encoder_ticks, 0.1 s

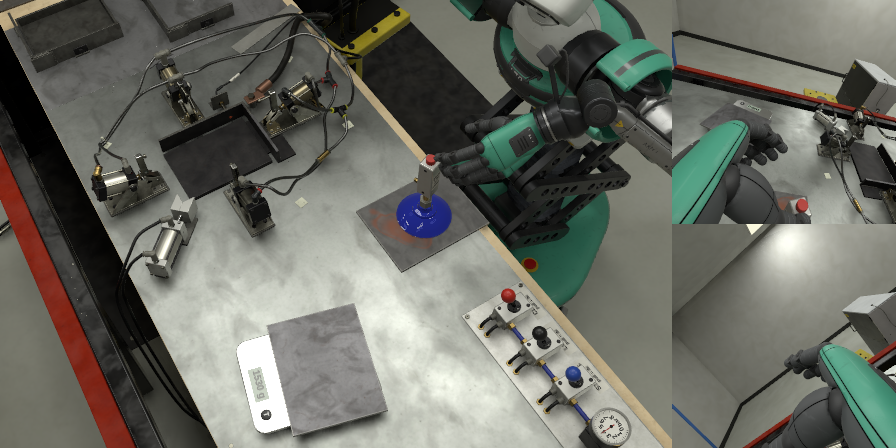R joints 96 37 -19 126 46 -85 112, 504 -107 439, 55 83 -12, 83 -52 20, 96, tips 15 -12 123, 21 106 124, 4 106 125, -13 107 122, -28 104 102. L joints 127 85 -67 129 95 -66 89, 482 194 263, 27 -72 -63, -94 -35 -1, 70, tips 15 -4 124, 21 -89 125, 3 -89 126, -13 -90 121, -28 -92 108. Torso joints 118. Camera 1019 755 1200, -26 -48 -84, -86 52 -3
3144,2473,1834,3477,2572,1076,3322,96,15,-12,123,21,106,124,4,106,125,-13,107,122,-28,104,102,3490,3021,1289,3515,3131,1299,3060,70,15,-4,124,21,-89,125,3,-89,126,-13,-90,121,-28,-92,108,118

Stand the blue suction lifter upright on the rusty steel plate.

3145,2473,1834,3477,2572,1075,3322,96,15,-12,123,21,106,124,4,106,125,-13,107,122,-28,104,102,3491,3021,1293,3510,3137,1294,3054,70,15,-4,124,21,-89,125,4,-89,126,-13,-90,121,-28,-92,109,118
